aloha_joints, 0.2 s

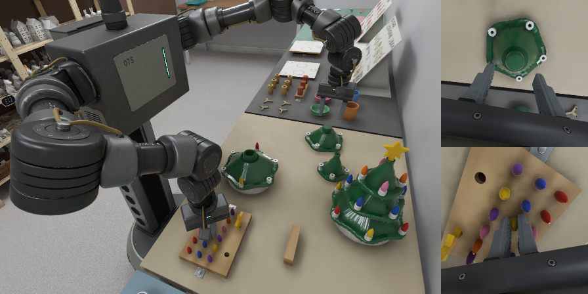R joints 101 30 -123 115 -61 -2 32, 462 -229 853, 0 0 -100, -65 -76 0, 12. L joints 108 27 -126 69 -69 24 -137, 632 339 948, 0 0 -100, -100 -2 0, 56. Torso joints 717. Base. Camera 723 -514 1460, -44 64 -63, 86 51 -8
[1.876, 0.475, -2.200, 1.207, -1.209, 0.421, -2.398, 0.51, 1.768, 0.519, -2.154, 1.998, -1.062, -0.034, 0.558, 0.10, 0.717, 0.000, 0.000, 0.000]

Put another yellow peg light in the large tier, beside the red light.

[1.877, 0.476, -2.200, 1.210, -1.208, 0.419, -2.396, 0.51, 1.801, 0.524, -2.139, 2.021, -1.082, -0.008, 0.576, 0.08, 0.717, 0.000, 0.000, 0.000]
